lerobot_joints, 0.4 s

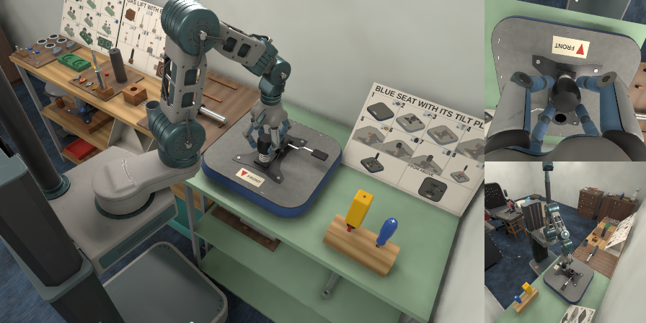R joints 19 -5 6 128 0 46 -76, 500 -125 160, -1 0 -100, 47 88 -1, 62, tips 0 -40 158, 40 0 157, 0 40 157, -40 0 158. Torso joints 585. Base. Camera -169 -617 921, 52 46 -72, 68 -73 2
{"j1.pos": 18.9, "j2.pos": -5.0, "j3.pos": 5.6, "j4.pos": 128.3, "j5.pos": 0.4, "j6.pos": 46.4, "j7.pos": -76.2, "grip.pos": 38, "thumb_x.pos": 0.0, "thumb_y.pos": -40.4, "thumb_z.pos": 157.7, "index_x.pos": 40.2, "index_y.pos": 0.0, "index_z.pos": 157.4, "middle_x.pos": 0.0, "middle_y.pos": 40.1, "middle_z.pos": 157.4, "ring_x.pos": -40.4, "ring_y.pos": 0.0, "ring_z.pos": 157.6, "t1.pos": 584.8, "forward.pos": 0.0, "left.pos": 0.0, "turn_left.pos": 0.0}

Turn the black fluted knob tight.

{"j1.pos": 23.8, "j2.pos": -12.4, "j3.pos": 6.0, "j4.pos": 127.6, "j5.pos": 0.0, "j6.pos": 46.9, "j7.pos": -104.9, "grip.pos": 30, "thumb_x.pos": 0.0, "thumb_y.pos": -31.8, "thumb_z.pos": 157.7, "index_x.pos": 33.4, "index_y.pos": 0.0, "index_z.pos": 157.4, "middle_x.pos": 0.0, "middle_y.pos": 33.3, "middle_z.pos": 157.4, "ring_x.pos": -33.6, "ring_y.pos": 0.0, "ring_z.pos": 157.6, "t1.pos": 584.8, "forward.pos": -0.1, "left.pos": 0.0, "turn_left.pos": 0.0}
